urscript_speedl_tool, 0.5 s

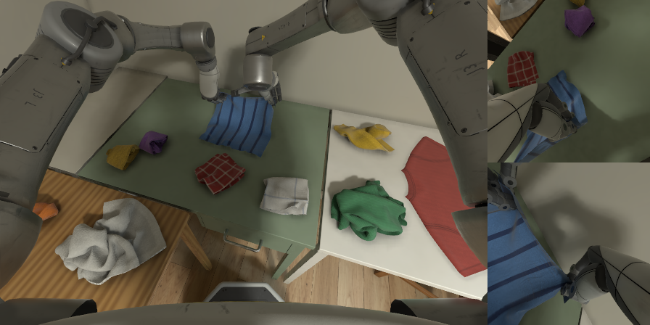R 106 487 639, 39 92 8, 5 -11 99, 0, tips 18 46 134, 26 54 136, 7 52 135, -11 51 131. L -96 492 687, 32 73 61, 18 -68 71, 0, tips 18 -46 134, 26 -53 135, 5 -51 135, -11 -52 132. Base. Head 0 53. Camera 1394, 0 81 59, 100 0 0

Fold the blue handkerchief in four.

speedl(in_tool([-0.013, 0.025, -0.016, -0.16, -0.21, -0.26]), a=5) # right
rq_move(255) # right
set_thumb([0.000, 0.000, 0.000]) # right
set_index([0.000, 0.000, 0.000]) # right
set_middle([0.000, 0.000, 0.000]) # right
set_ring([0.000, 0.000, 0.000]) # right
speedl(in_tool([-0.001, 0.013, -0.003, -0.03, -0.03, 0.00]), a=5) # left
rq_move(255) # left
set_thumb([0.000, 0.000, 0.000]) # left
set_index([0.000, 0.000, 0.000]) # left
set_middle([0.000, 0.000, 0.000]) # left
set_ring([0.000, 0.000, 0.000]) # left
set_base([0.000, 0.000, 0.000])
set_head([0.00, 0.00])
